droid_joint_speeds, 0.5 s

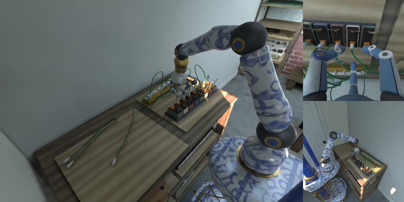R joints -6 27 -20 96 10 59 -77, 526 -76 977, 0 0 -100, 50 86 0, 49, tips 0 -33 147, 28 17 147, -28 16 147. Torso joints 520. Base. Camera 101 562 1537, 56 -55 -63, -72 -69 -3

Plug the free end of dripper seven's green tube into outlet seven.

[-0.39, -0.17, -0.08, -0.16, -0.09, 0.32, 1.11, 0.65, 0.000, 0.000, 0.000, 0.000, 0.000, 0.000, 0.000, 0.000, 0.000, 0.000, 0.000, 0.000, 0.000]
